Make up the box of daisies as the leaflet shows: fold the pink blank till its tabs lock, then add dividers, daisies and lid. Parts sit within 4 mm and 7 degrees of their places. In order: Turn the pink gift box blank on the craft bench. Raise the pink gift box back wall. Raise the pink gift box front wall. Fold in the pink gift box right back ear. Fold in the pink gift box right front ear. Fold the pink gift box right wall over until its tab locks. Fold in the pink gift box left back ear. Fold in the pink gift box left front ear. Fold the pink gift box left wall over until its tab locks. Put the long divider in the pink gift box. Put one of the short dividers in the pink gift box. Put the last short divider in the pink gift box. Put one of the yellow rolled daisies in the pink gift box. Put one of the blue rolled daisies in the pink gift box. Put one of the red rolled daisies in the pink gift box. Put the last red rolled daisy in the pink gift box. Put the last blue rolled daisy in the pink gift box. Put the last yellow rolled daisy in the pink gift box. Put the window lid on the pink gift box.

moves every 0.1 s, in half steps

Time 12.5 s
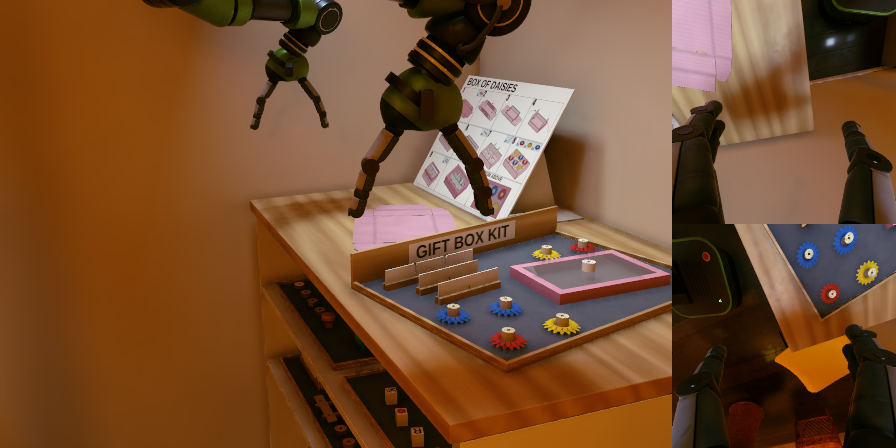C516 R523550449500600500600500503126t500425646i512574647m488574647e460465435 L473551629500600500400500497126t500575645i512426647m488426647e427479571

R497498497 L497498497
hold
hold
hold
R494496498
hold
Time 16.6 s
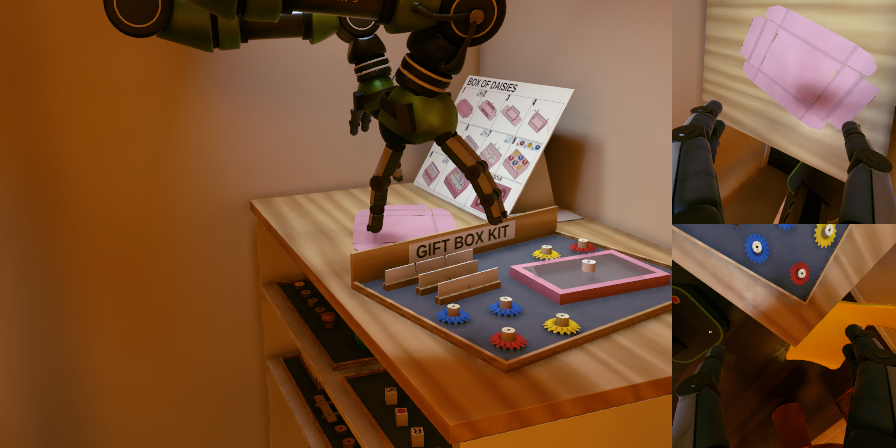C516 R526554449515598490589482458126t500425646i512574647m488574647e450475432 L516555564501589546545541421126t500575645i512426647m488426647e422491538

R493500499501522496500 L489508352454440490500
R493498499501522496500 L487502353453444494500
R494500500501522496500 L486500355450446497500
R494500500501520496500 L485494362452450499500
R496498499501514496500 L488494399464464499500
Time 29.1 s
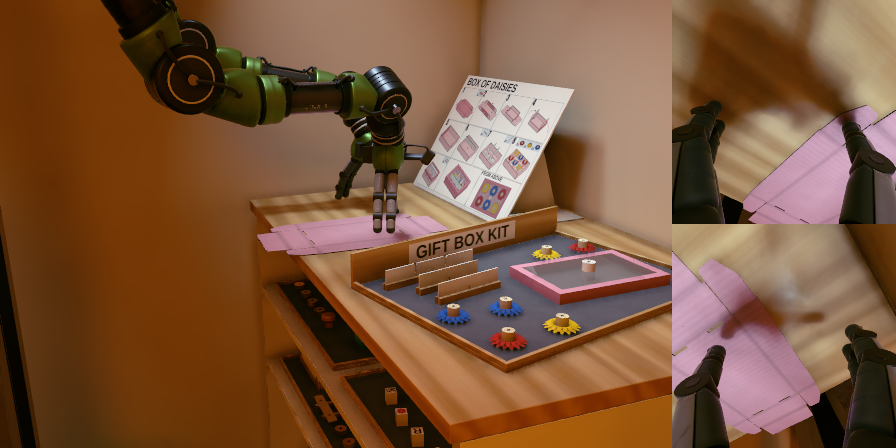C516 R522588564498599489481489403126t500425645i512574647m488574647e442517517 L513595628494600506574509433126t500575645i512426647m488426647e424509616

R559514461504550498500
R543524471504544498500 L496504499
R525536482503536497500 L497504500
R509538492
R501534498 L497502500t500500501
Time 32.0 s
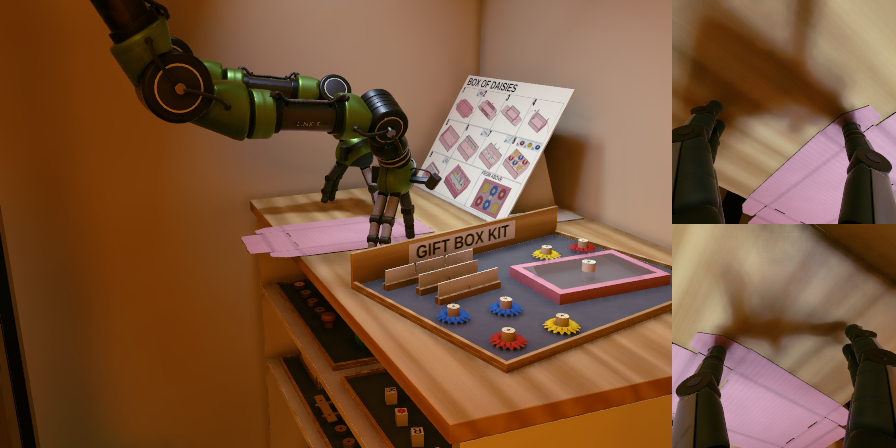C516 R521596557496600493454492411126t500425646i512574647m488574647e437521512 L504596625495600505574507434126t500575645i512426647m488426647e412518613

R433500480 L424502478
R443500484499496502500 L435500482
R461496488 L453496487
R477488494 L472488492t500498500
R490472497 L487472497
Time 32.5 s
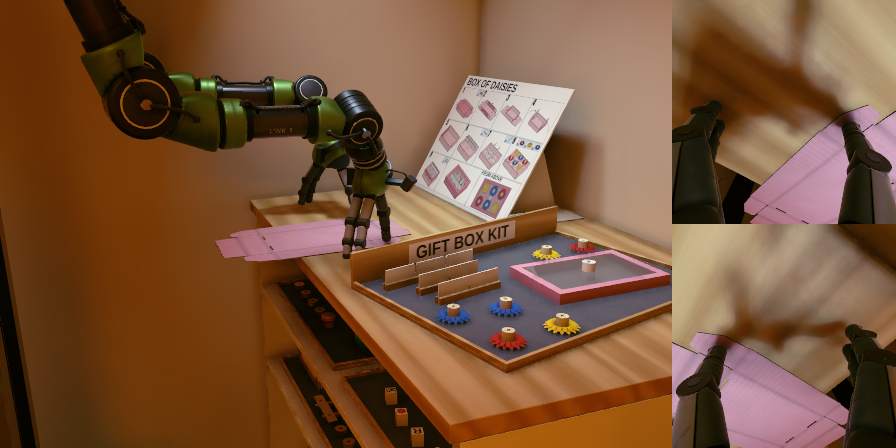C516 R511595554496600492456492411126t500426646i512574647m488574647e427525508 L492595622494600505575508434126t500574646i512426647m488426647e400524610

R496460499t500499500 L496460499502500501500t500499500
R498462499 L498464499t500501500
L496478499
Lt500501500
hold
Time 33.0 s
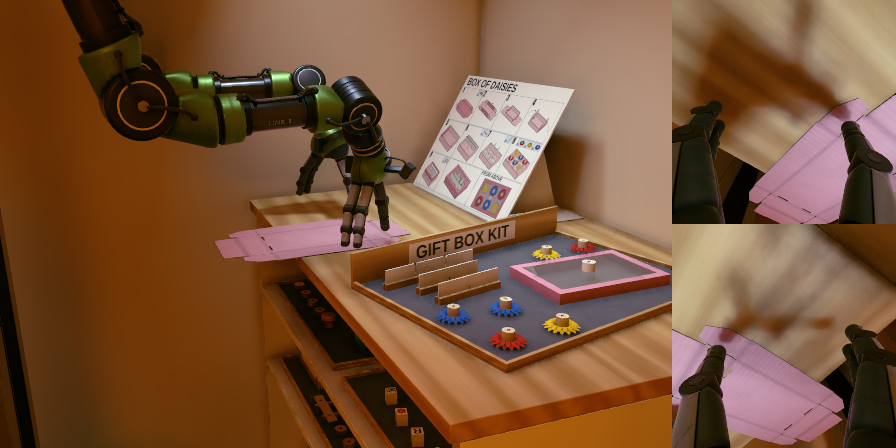C516 R511590554496600492456491410126t500425646i512574647m488574647e426525508 L492590622494600506575509434126t500575646i512426647m488426647e398524610

hold
L498498499
hold
hold
L498498499
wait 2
R476500498505486497500t500509500i500492500m500492500 L491498479500508500500t500492500i500509500m500509500
R453500497514472493500t500512500i500488500m500488500 L484498460500518500500t500488500i500512500m500512500
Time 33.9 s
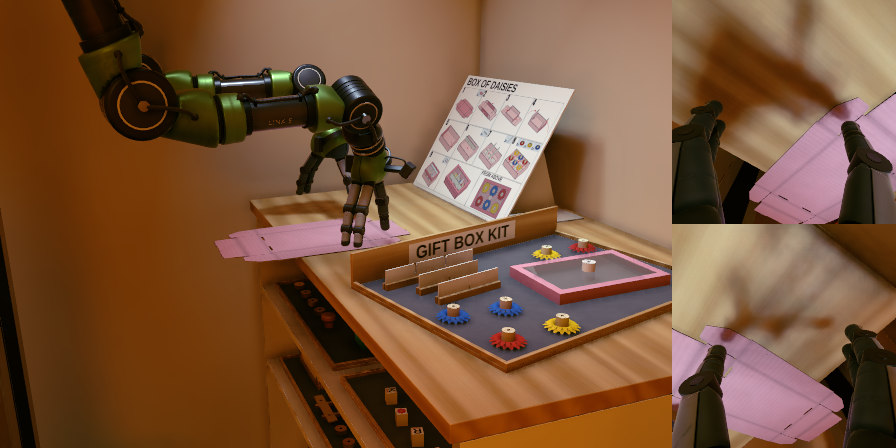C516 R511590554496600493457492410126t500427646i512572647m488572647e426525508 L492590621493600506574509434126t500573646i512428647m488428647e398524610

R434502494519460493500t500510499i500489499m500489499 L475500445500524500500t500489500i500511500m500511500
R429500495523456491500t500510499i500490499m500490499 L472498440500528500500t500490499i500511499m500511499
R427500496523454491500t500511500i500489500m500489500 L472498437500528500500t500489500i500511500m500511500
R427500496523454491500t500512500i500488500m500488500 L472500437500528500500t500489500i500511500m500511500
R429500495522454492500t500512500i500487500m500487500 L473500438500528500500t500488500i500512500m500512500
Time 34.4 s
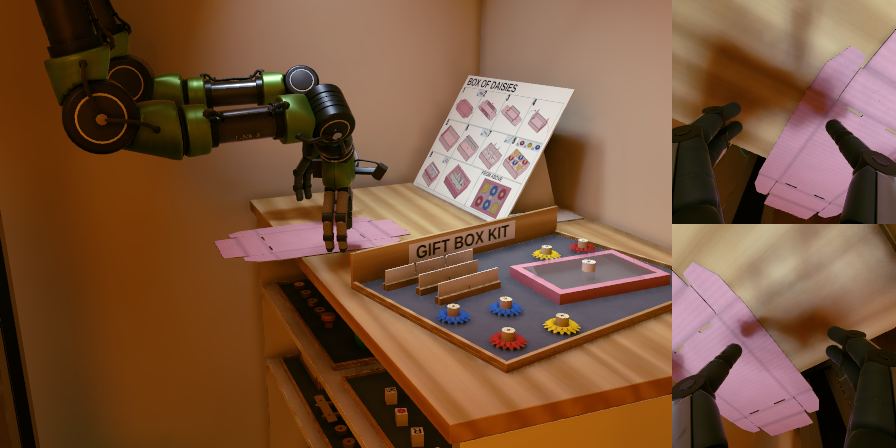C516 R498590553502600506485507401090t500445646i512553647m488553647e413529501 L487590610495600507562509422090t500554646i512447647m488447647e394526606

R429500495522454492500t500511498i500488496m500488496 L473502438502528501500t500489497i500512496m500512496
R429502495522454492500t500511493i500489492m500489492 L473502438502528501500t500489493i500512492m500512492
R427502496523452491500t500505499i500496501m500496501 L472504437502528501500t500495499i500504501m500504501
R427504496523452491500t500512499i500492498m500492498 L471506439500528500500t500488499i500508499m500508499
R429506495523452491500t500503498i500500499m500500499 L474512441500528500500t500497498i500500499m500500499
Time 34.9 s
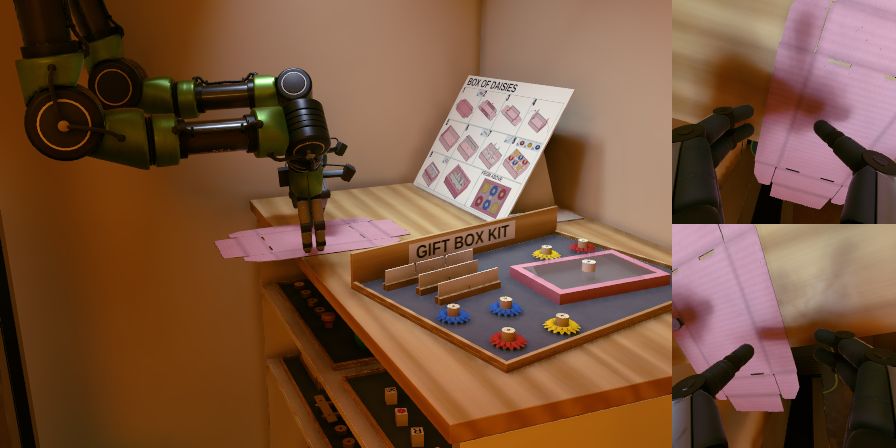C516 R484590552503597522517522404062t500460643i512539644m488539644e403530497 L482591598496599509545510411062t500540643i512461644m488461644e390527603

R429510495522454492500t500510497i500493497m500493497 L479524456500526500500t500491497i500507497m500507497
R430514496522454492500t500515495i500489497m500489497 L488538471500522500500t500485495i500511496m500511496
R430518496522454492500t500498500i500501500m500501500 L492544485499516502500t500503497i500498497m500498497
R434524497522456492500t500502499i500498499m500498499 L495542493t500502499i500498499m500498499
R452542499515468494500t500491500i500507500m500507500 L497528497t500511500i500492500m500492500
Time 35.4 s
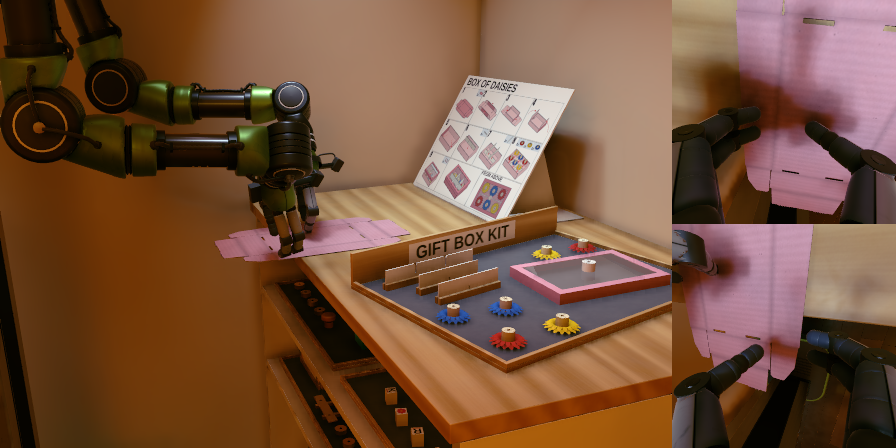C516 R470593551500593537547533418047t500468640i512532641m488532641e397530496 L480597592496599510532511406050t500533638i512466639m488466639e391527602

R471560504t500502498i500499499m500499499 Lt500506499i500496499m500496499
R480554520t500508496i500494498m500494498 Lt500508500
R485532537t500509497i500493498m500493498 Lt500509501
R487496534500498500500t500493500i500505500m500505500 Lt500510501
R491470524t500487501i500510499m500509500 Lt500511502
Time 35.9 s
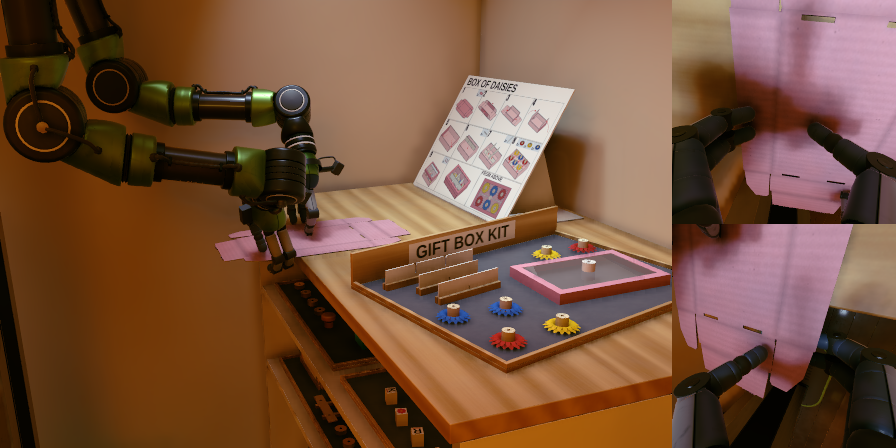C516 R465601556497591541554536424040t500473636i512530639m488529639e398530496 L480598592497600509532509406054t500533635i512463638m488463638e391527602

R494454516499500502500t500487501i500510499 Lt500512502
R494450516496500502500t500494500i500506498m500504499 Lt500512503
R493450520493502505500
R492454528492502506500i500499499 Lt500511503
R490462536492500506500i500495499
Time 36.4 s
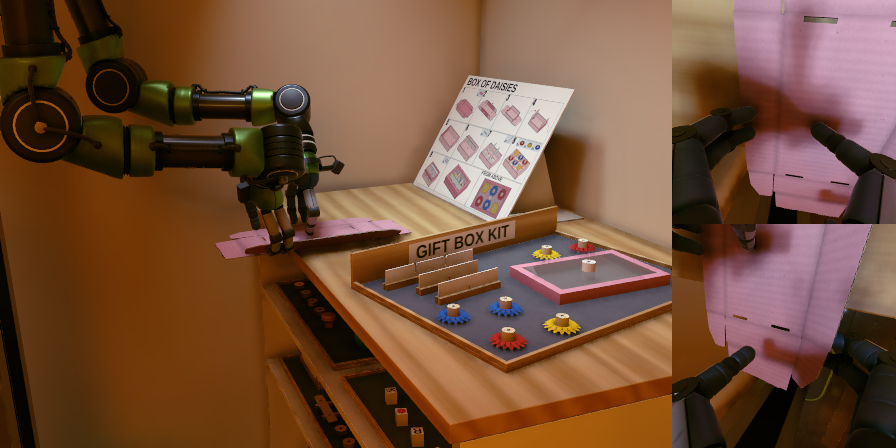C516 R464593559495592538553535423064t500461637i512545638m488538638e397530495 L480598592497600508532509406058t500537636i512462638m488462638e391527602

R489470541491500508500i500493499 Lt500512503
R488480542491500508500i500491499 L496512499
R488490542491500508500i500490499
R489500541492502506500i500489499
R490506536493504505500i500489499
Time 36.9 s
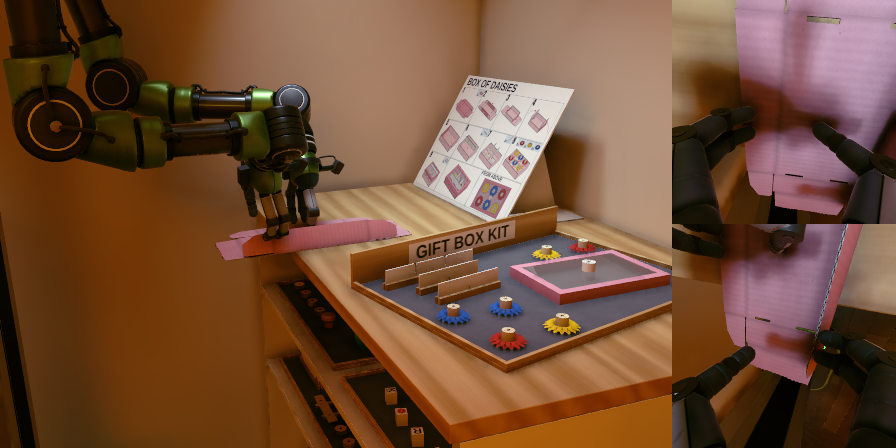C516 R462589567491594532551532420063t500461637i512542638m488538638e400530497 L480598592497600508532509406059t500539637i512462638m488462638e391527602

R492506525i500489499
R494506513i500491499
hold
R497502500500500500500
Ri500497500
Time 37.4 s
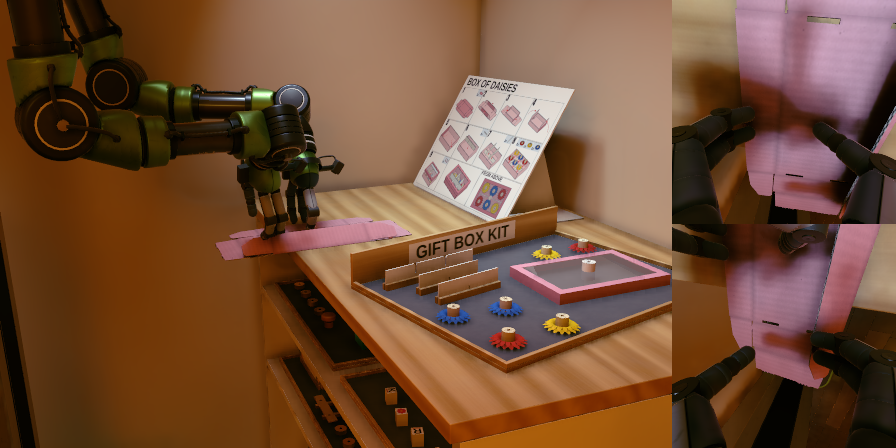C516 R461590570490595530549531419059t500461637i512535637m488538638e401530497 L480598592497600508532508406060t500539637i512462638m488462638e391527602

hold
R501500496498502499500i500498501
R511500475491514489500i500499501
R524500450481528482500i500500501
R536502429471534478500i500502501
R549504423466532482500i500502501 L494508500503500500500
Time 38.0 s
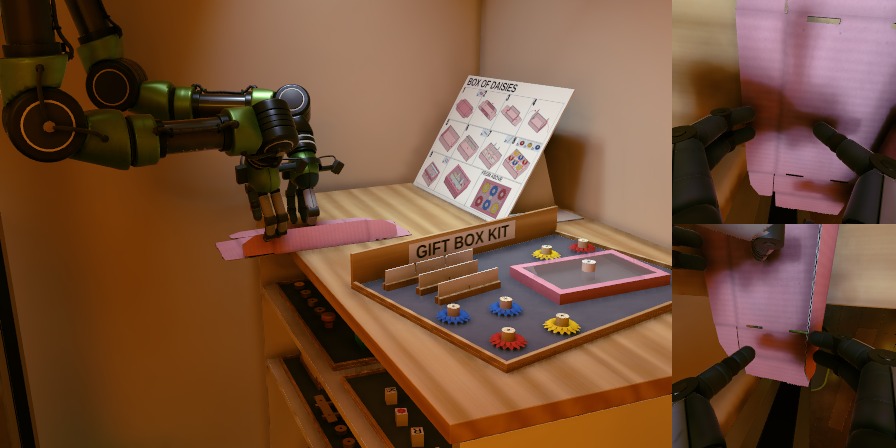C516 R464590564500597523542521412058t500461637i512534638m488538638e396530495 L480598592497600508532508406060t500539637i512462638m488462638e391527602

R564504442468522491500i500503501 L489492519495504493500
R577504468470514501500i500503500 L479476537486510488500t500509502
R586500497474506507500 L463462544477514484500
R586498515474502509500 L448454540473518480500t500496500
R580494536475500511500 L428462520471518478500t500492499
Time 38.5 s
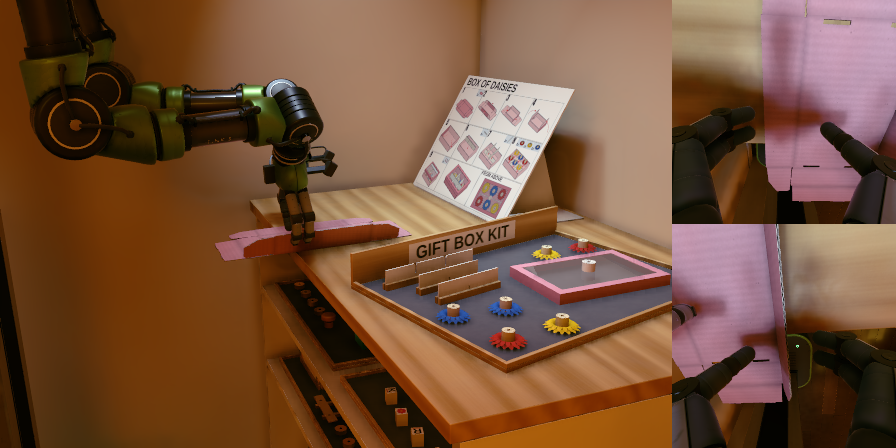C516 R479591558502600503533502406060t500461637i512537638m488538638e407529500 L476593597505600498526496403068t500547639i512462638m488462638e383528604

R572496548477500509500 L418474501471518478500t500492498
R557514548478500510500 L414490485468518479500
R543532539479500509500 L415504473468518479500
R525544523486500507500 L418518467468520479500t500499500
R511544512 L425530465470518480500
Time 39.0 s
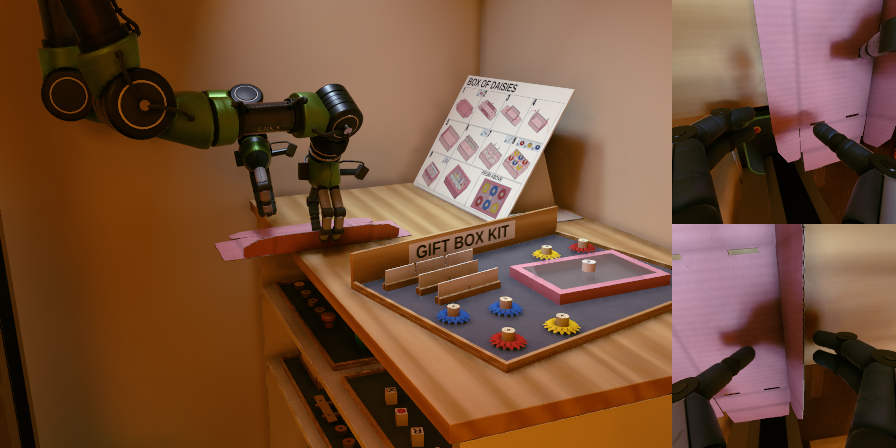C516 R491596566495599488533490406060t500461637i512538638m488538638e426524512 L459592594520594474509471405060t500539637i512462638m488462638e363530601

R503532503 L445550472479514485500
L470564477
L493556471
L509532461
L511498465
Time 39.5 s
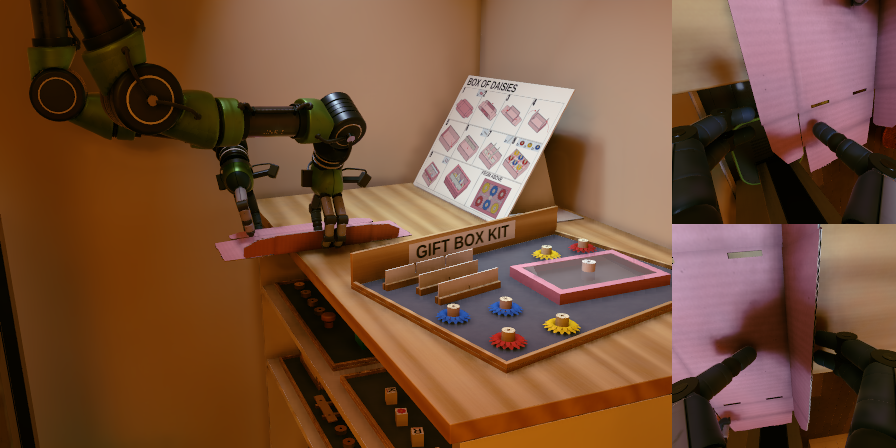C516 R491598566495599489534491406058t500462636i512538638m488538638e427524513 L455601589523591466503464407060t500539637i512462638m488462638e363530601

L508472475
L504456483502498501500
Rt500497502 L503450484502498504500
L507450480502498507500
L510454472502500510500i500504499
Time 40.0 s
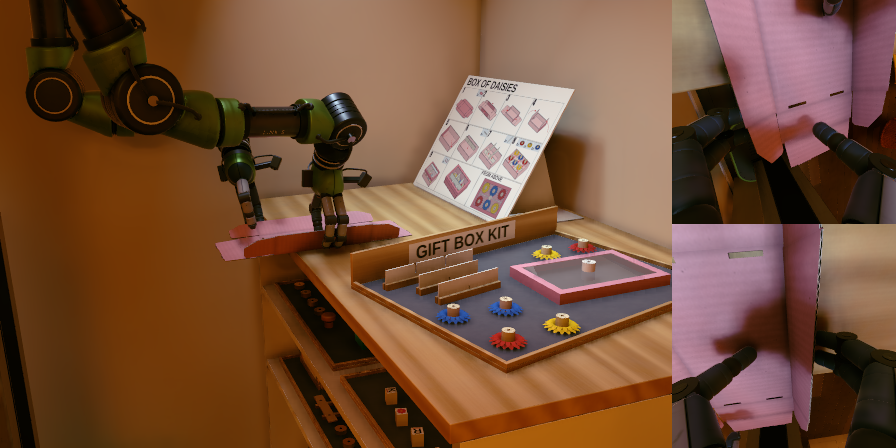C516 R491598566495599489534491406058t500463636i512538638m488538638e427524513 L456594584522592467505465406062t500539637i512459639m488462638e361530601

Rt500496502 L514462465503500513500
L516470459503500513500i500506498
L518480457503500513500i500507498
Rt500495502 L516490459504498511500i500508498
Rt500494502 L515500460502498510500i500508498
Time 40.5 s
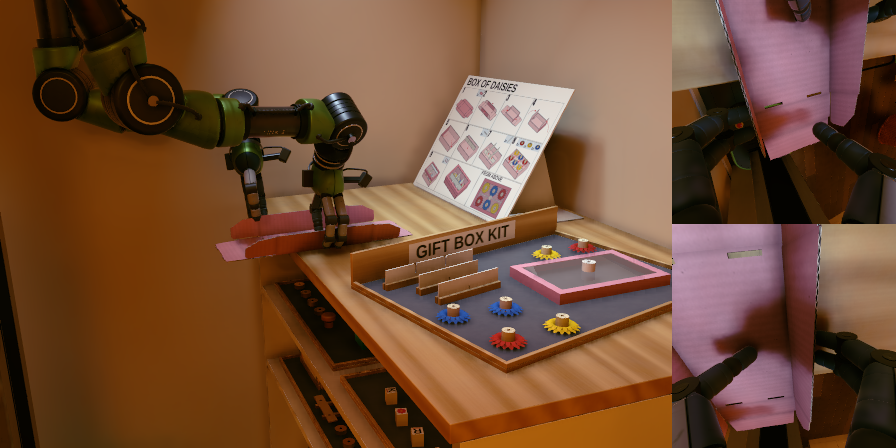C516 R491598566495599489534491406058t500463636i512538638m488538638e427524513 L459589577514594468508467406061t500539637i512459638m488462638e365530602

L511506465504496508500i500508499
L508506475i500509499
Rt500493503
L501502493i500509499
Rt500492503 Li500507499
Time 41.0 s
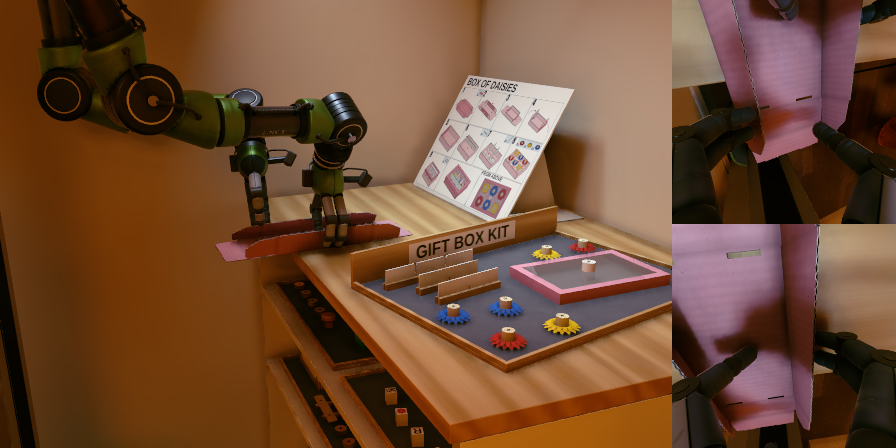C516 R491598566495599489534491406058t500463637i512538638m488538638e427524513 L461590573511595470511469406059t500539637i512464638m488462638e367530602

Rt500492502
L498502499i500504499
hold
Rt500491502 Lt500503504i500499505m500497504
Rt500491501 L499496502504494501500t500508507i500491510m500490508
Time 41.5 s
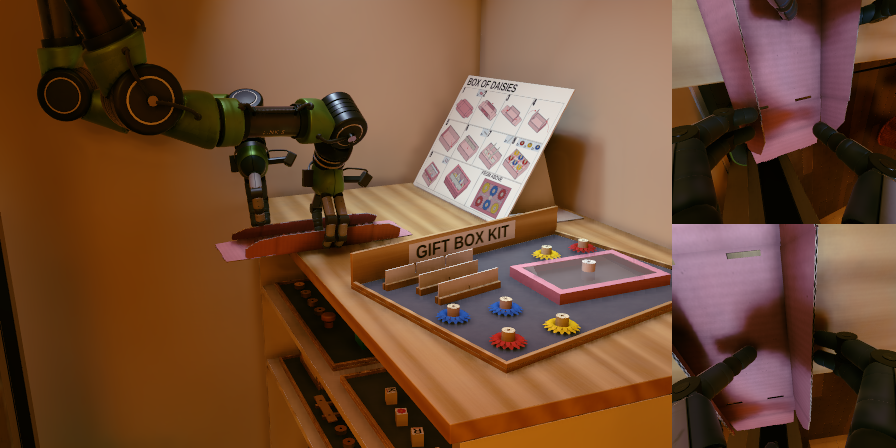C516 R491598566495599489534491406058t500463637i512538638m488538638e427524513 L461590573511595470511469406059t500540638i512466638m488461639e367530602

L498490506510486501500t500519507i500482510m500485507
L496484507514480499500t500525504i500469506m500478504
L498482509517478499500t500524502i500466500m500477502
Rt500491502 L499486507517478501500t500515501i500475497
L502490507516478506500t500508500i500490498m500490500
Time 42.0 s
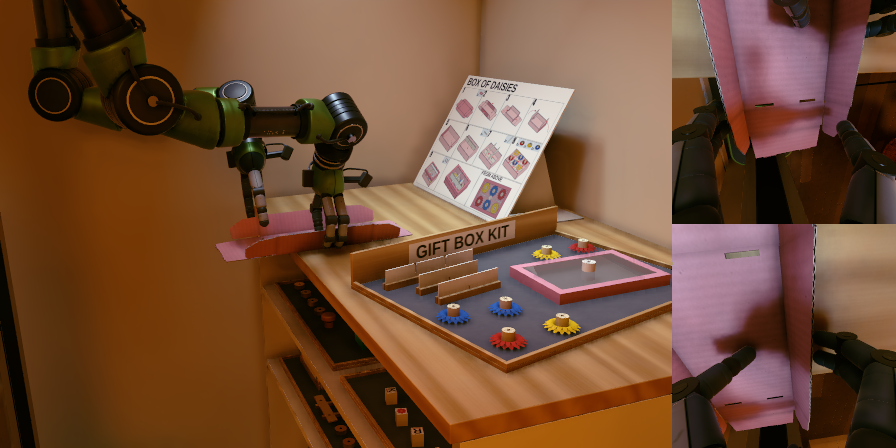C516 R491598566495599489534491406059t500462637i512538638m488538638e427524513 L460588574514597480522478405126t500571646i512425647m488431647e363530602

L506494505515478507500t500505500i500501500m500495500
L506496502516478509500
L494486485521472515500m500499500
L478472461527462520500i500501500
L466464438531454526500
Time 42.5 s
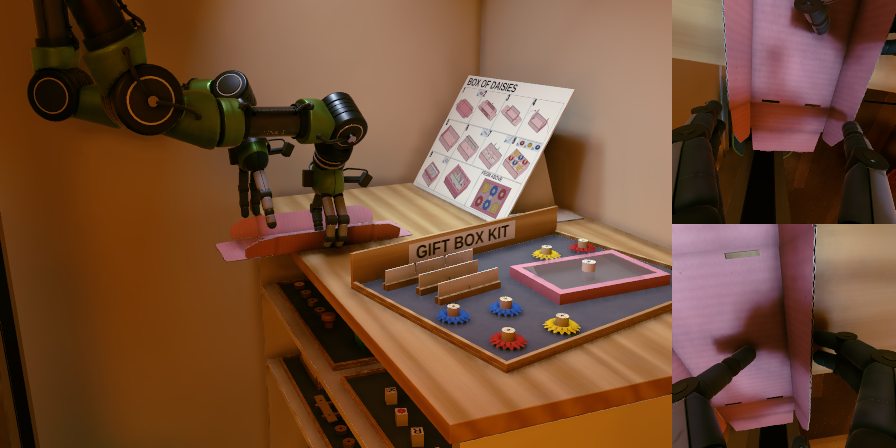C516 R491598566495599489534491406059t500462637i512538638m488538638e427524513 L460586573507600495540493409126t500576646i512426647m488426647e363530602

L457466424532450527500
L454470417532448530500
Rt500490502 L455476420531450529500
L465508439523460522500
L474548465
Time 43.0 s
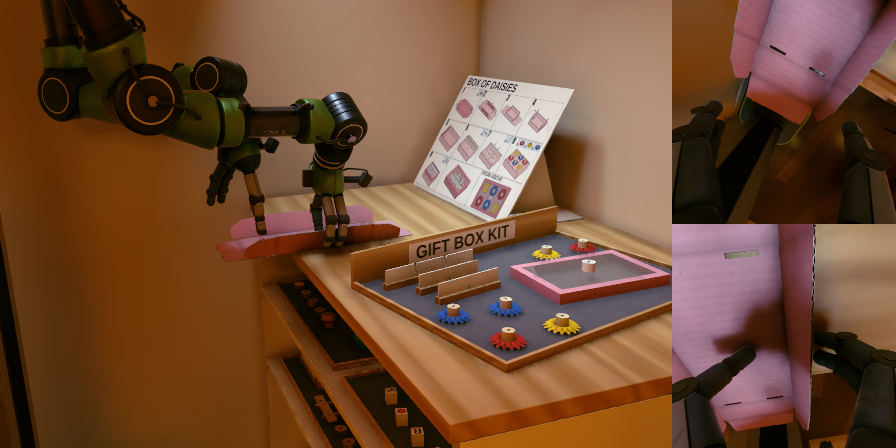C516 R491598566495599489534491406059t500461637i512538638m488538638e427524513 L452581559486598515566521428126t500576646i512426647m488426647e370530600

L481562495
L483554520
L481532544
L477516564
L485506574
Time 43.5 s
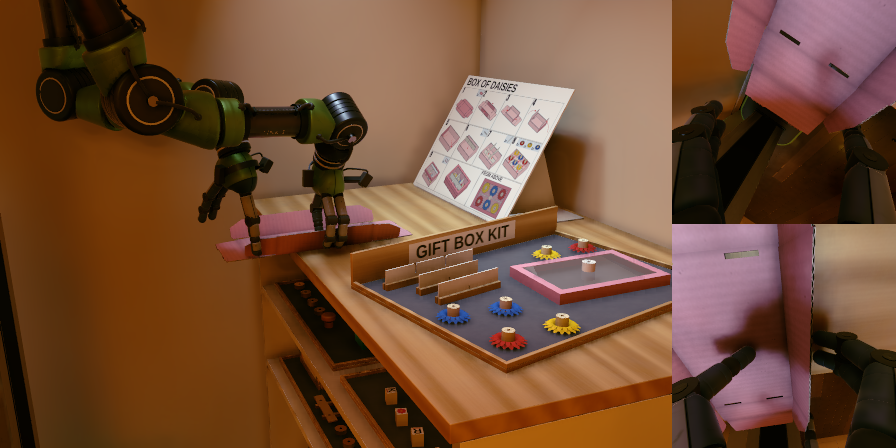C516 R491598566495599489534491406060t500461637i512538638m488538638e427524513 L448590562483597517569524432126t500576646i512426647m488426647e367530602

L496502573t500499500
L516502568
L531502560
L545500549
L554500535
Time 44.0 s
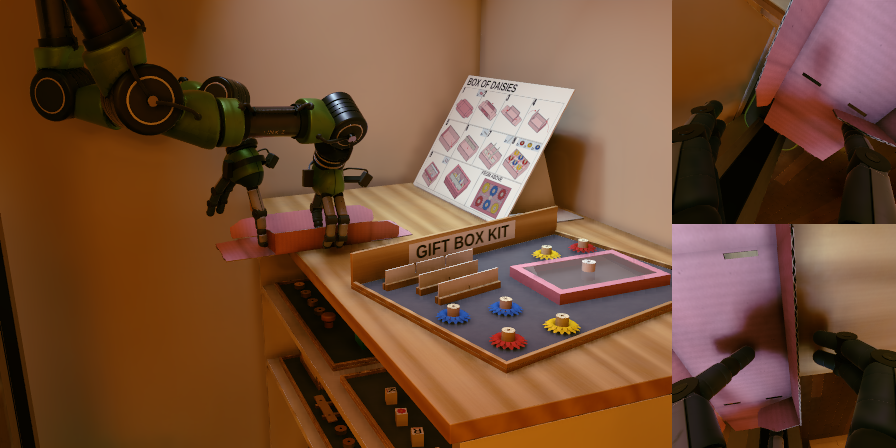C516 R491598566495599489534491406060t500460637i512538638m488538638e427524513 L451590575483597516569524431126t500575646i512426647m488426647e366530602

L560498519
L561498502
Rt500492502 L558498484
L549494470t500500499
L531462476
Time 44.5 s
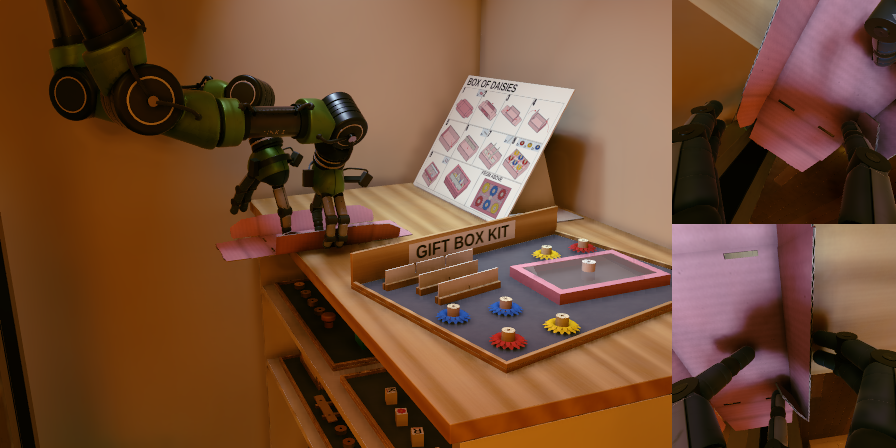C516 R491598566495599489534492406060t500461637i512538638m488538638e427524513 L462590575483597517569524432126t500574646i512426647m488426647e376529599

Rt500492501 L508426491t500501499
L474424522
L445450550t500501500
Rt500493502 L445478550
R494510500 L463492534
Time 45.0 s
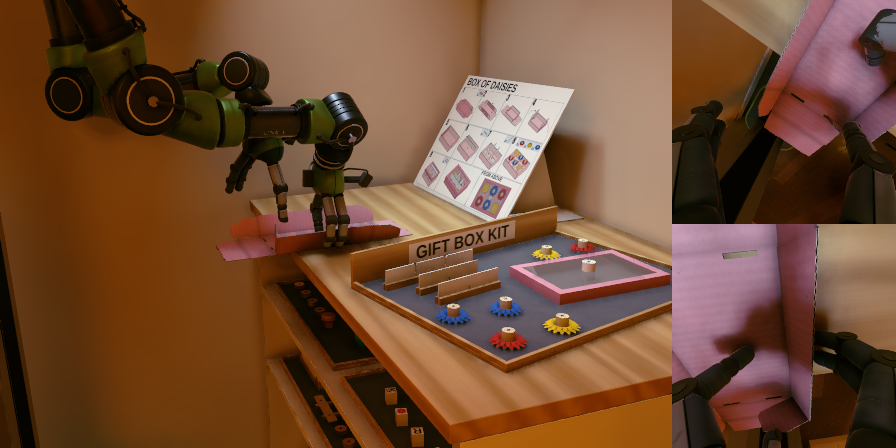C516 R491598566495599489534491406060t500460637i512538638m488538638e427524513 L457580580483597517569524431126t500575645i512426647m488426647e370530601

hold
Rt500493502 L495500506
hold
hold
hold
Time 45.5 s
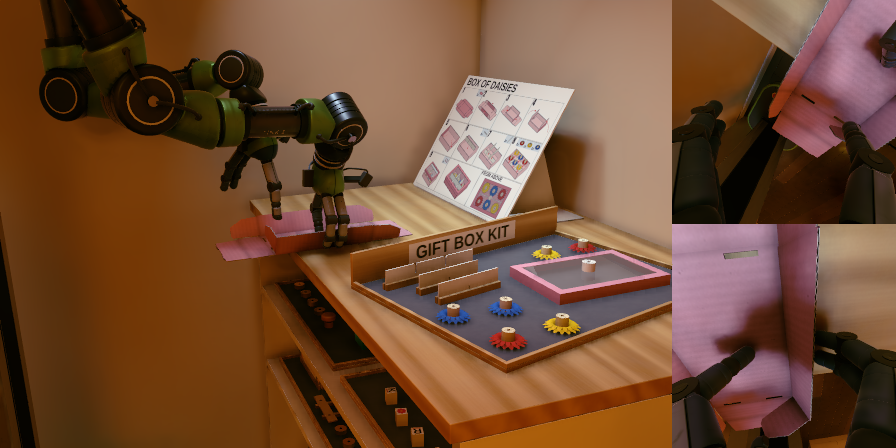C516 R491598566495599489534492406060t500461637i512538638m488538638e427524513 L456579581483597517569524431126t500575645i512426647m488426647e370530601

hold
Rt500493501 L497502503
hold
Rt500494501
hold
hold
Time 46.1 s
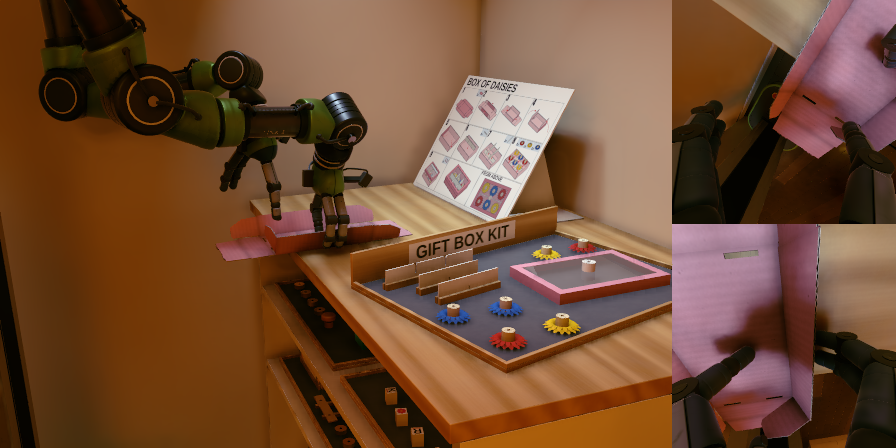C516 R491598566495599489534491406060t500461637i512538638m488538638e427524513 L456580581483597517569524431126t500575645i512426647m488426647e369530601

Rt500494502 L471498528
L444498555
L419498578
L410498586
L407498589
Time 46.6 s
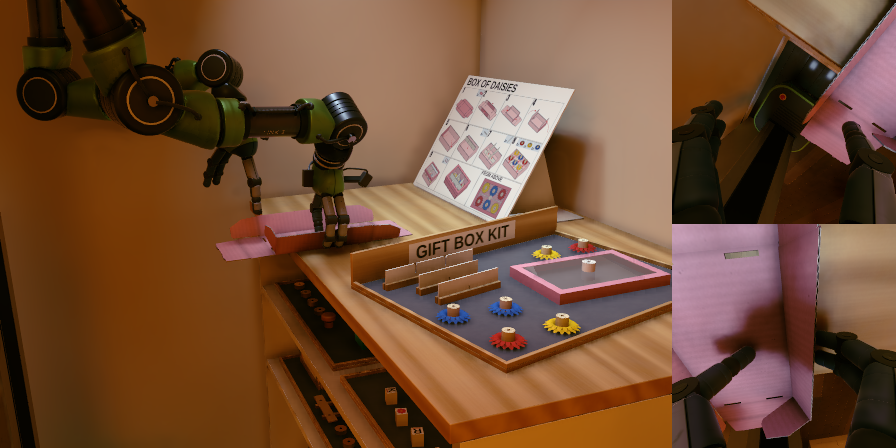C516 R491598566495599489534491406060t500461637i512538638m488538638e427524513 L442579594483597516569523431126t500575645i512426647m488426647e354529603

L412504583
L433532558
L460562529
L484568500
L500556479
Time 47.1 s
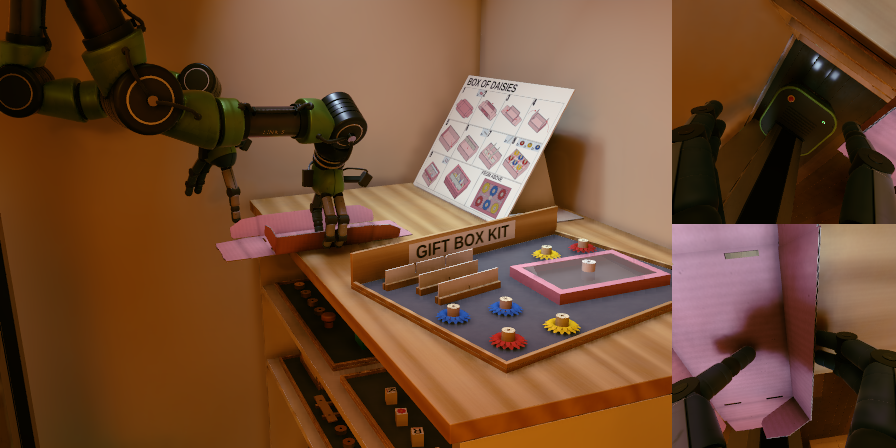C516 R491598566495599489533491406060t500461637i512538638m488538638e427524513 L434588601483597517569524431126t500575645i512426647m488426647e345527601

L512532455
L523514438
L537504434
L546502442
L556500458
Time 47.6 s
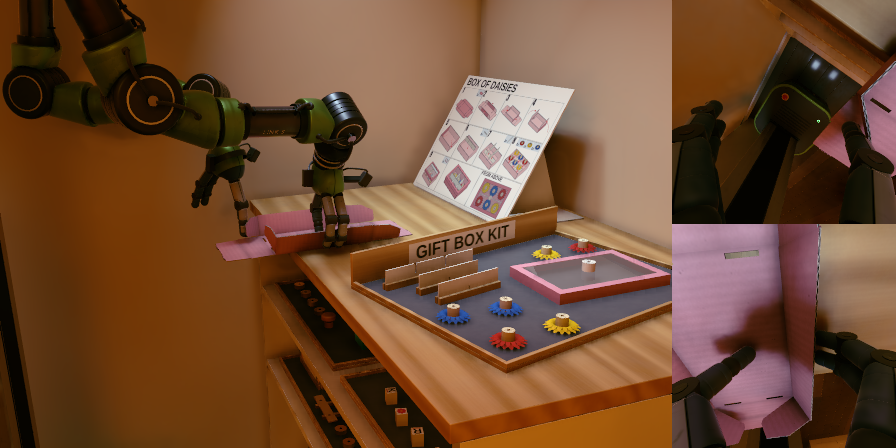C516 R491598566495599489534491406060t500461637i512538638m488538638e427524513 L440591590483597517569524432126t500575645i512426647m488426647e351528604

L560500475
L563498493
L565498510
L558498528
L547500540
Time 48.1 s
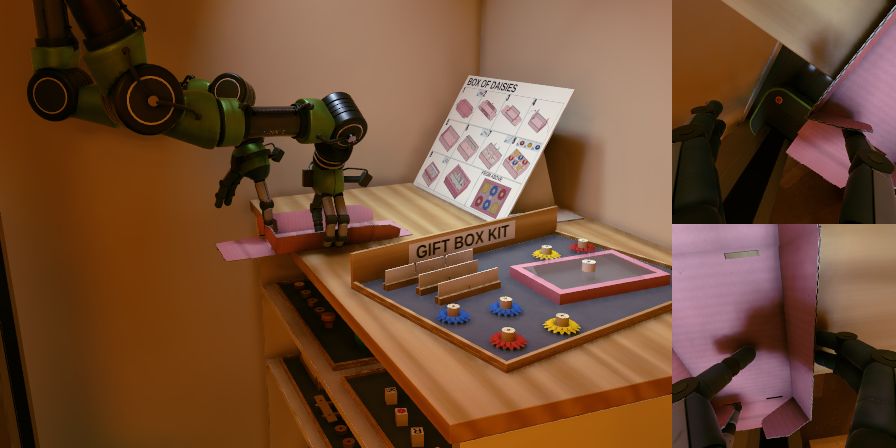C516 R491598566495599489534491406060t500461637i512538638m488538638e427524513 L452590590483597517569524431126t500575645i512426647m488426647e363530602

L531500550t500501501
L517492554
L508458538
L498426509t500499500
L481430466498500496500
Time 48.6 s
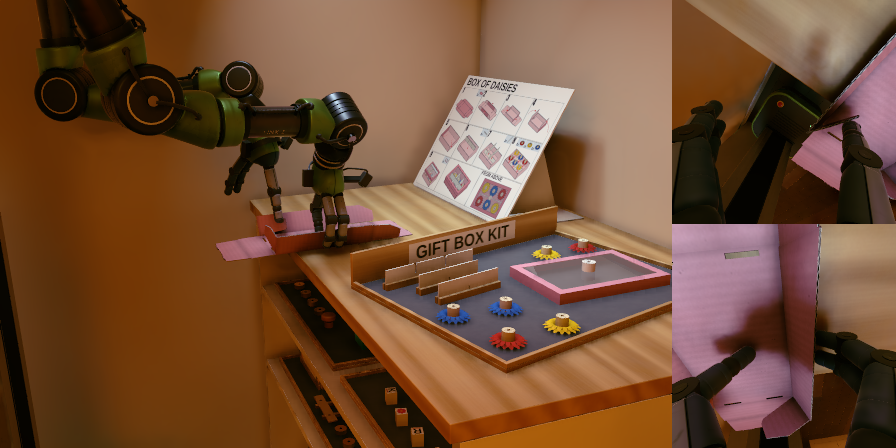C516 R491598566495599489534491406060t500461637i512538638m488538638e427524513 L455584597483597516569524431126t500576646i512426647m488426647e366530602

R494506498 L465460426495500493500
R494482498 L452488402491500492500
R494454500496500502500 L446504390489500491500
R489434517498500509500 L445508386488500490500
R483424536501500517500t500503499 L446508390488500490500
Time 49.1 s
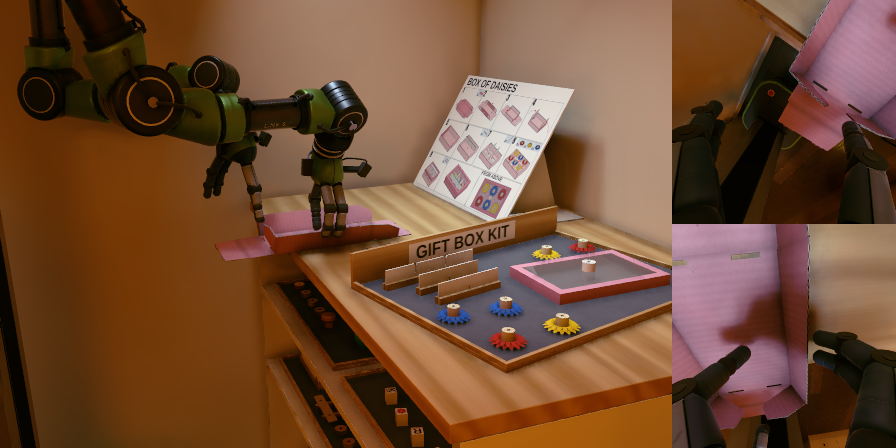C516 R490591567493599488534491406065t500455639i512538638m488538638e426524513 L447582578489599511570516430126t500575646i512426647m488426647e358529604

R471436559505500525500t500505498 L459506418491500492500
R465450573508500531500 L476504454494500495500
R471470559505500525500t500503499 L490502481
R483484536
R493492515502500507500 L497500497
